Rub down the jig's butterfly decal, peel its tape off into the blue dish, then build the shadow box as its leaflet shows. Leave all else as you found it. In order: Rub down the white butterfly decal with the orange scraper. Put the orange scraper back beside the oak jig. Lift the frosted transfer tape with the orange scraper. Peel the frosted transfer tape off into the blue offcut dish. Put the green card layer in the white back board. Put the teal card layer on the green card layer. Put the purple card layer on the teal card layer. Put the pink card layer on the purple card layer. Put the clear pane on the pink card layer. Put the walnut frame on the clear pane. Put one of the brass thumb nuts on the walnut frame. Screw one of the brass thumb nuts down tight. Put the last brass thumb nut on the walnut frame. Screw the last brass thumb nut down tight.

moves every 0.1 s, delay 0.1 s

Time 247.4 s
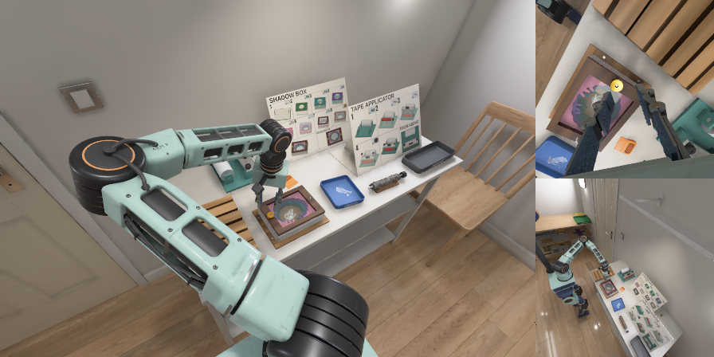C547 R499663378493599511403491521040e442570315 E471546

R474483524520532515500e492487473
R473482523517536515500e489489466
R472481521514537515500e488491461
R480484513509526511500e493492471
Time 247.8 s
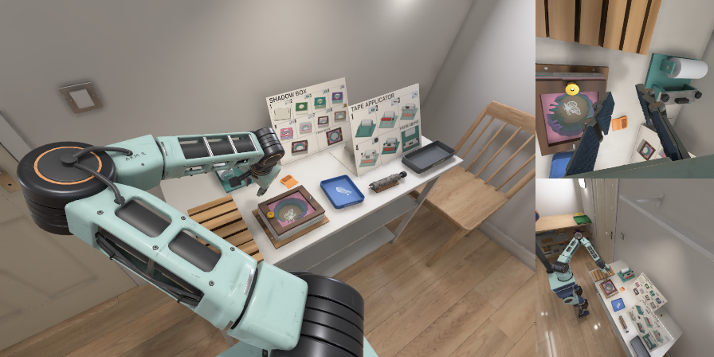C547 R488654388487589543429461558040e439563303 E471546

R490489505504515506500e499489482
R495492502501510505500e509474491
R495493502500509505500e529446498
R495492502501510505500e549428502
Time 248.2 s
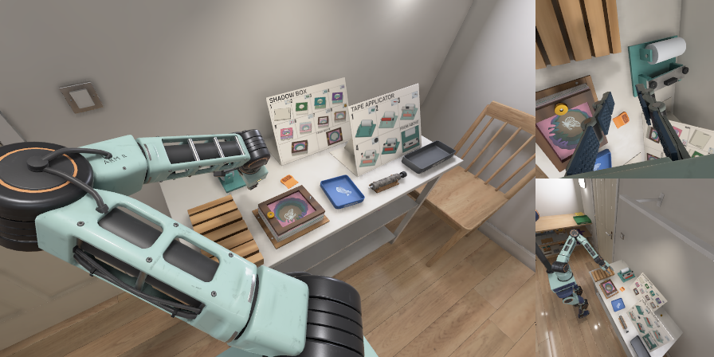C547 R484649391489585551449451571040e439556294 E471546

R495491502501510505500e559431503
R494491501500510505500e561443505
R494490502500510505500e556457506
R494490501500510505500e558464508
